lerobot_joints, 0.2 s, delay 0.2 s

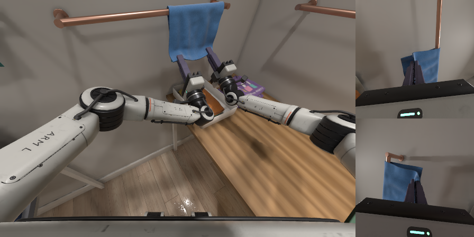R joints 67 33 -88 66 -90 -42 74, 760 -145 1049, 83 38 41, 38 16 -91, 4. L joints 80 -9 -112 66 -20 -105 18, 653 -8 1058, 87 31 39, -36 -15 92, 3. Torso joints 314. Base. Head 0 50. Camera 147 0 1279, 64 0 -77, 0 -100 0
{"right_j1.pos": 67.2, "right_j2.pos": 32.7, "right_j3.pos": -87.5, "right_j4.pos": 66.1, "right_j5.pos": -89.8, "right_j6.pos": -42.0, "right_j7.pos": 74.3, "right_grip.pos": 3, "left_j1.pos": 79.5, "left_j2.pos": -8.9, "left_j3.pos": -112.4, "left_j4.pos": 65.5, "left_j5.pos": -20.1, "left_j6.pos": -104.5, "left_j7.pos": 18.5, "left_grip.pos": 2, "t1.pos": 314.4, "forward.pos": 0.0, "left.pos": 0.0, "turn_left.pos": 0.0, "pan.pos": 0.1, "tilt.pos": 50.0}

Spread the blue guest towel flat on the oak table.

{"right_j1.pos": 67.6, "right_j2.pos": 40.5, "right_j3.pos": -83.3, "right_j4.pos": 80.6, "right_j5.pos": -75.7, "right_j6.pos": -34.5, "right_j7.pos": 57.9, "right_grip.pos": 0, "left_j1.pos": 81.8, "left_j2.pos": -6.3, "left_j3.pos": -109.7, "left_j4.pos": 71.8, "left_j5.pos": -17.8, "left_j6.pos": -104.2, "left_j7.pos": 16.4, "left_grip.pos": 1, "t1.pos": 314.4, "forward.pos": 0.0, "left.pos": 0.0, "turn_left.pos": 0.0, "pan.pos": 0.1, "tilt.pos": 49.9}
